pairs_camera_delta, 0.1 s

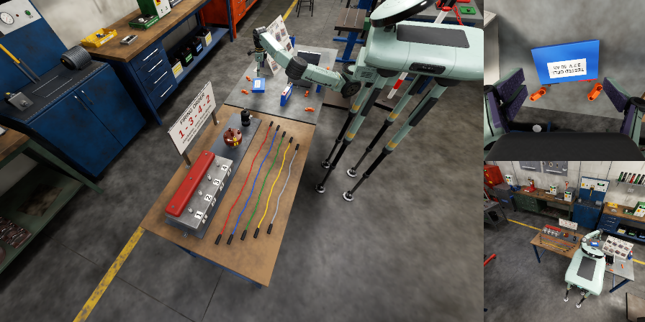R 128 -641 1435, 7 57 82, -22 81 -54, 110. Base. Camera 947, -7 -57 -82

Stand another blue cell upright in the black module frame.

position x=-3 y=+5 z=+6 rotation rx=-1.4 ry=-11.4 rz=-16.4 | base forward=+0 left=+0 turn_left=+0.0
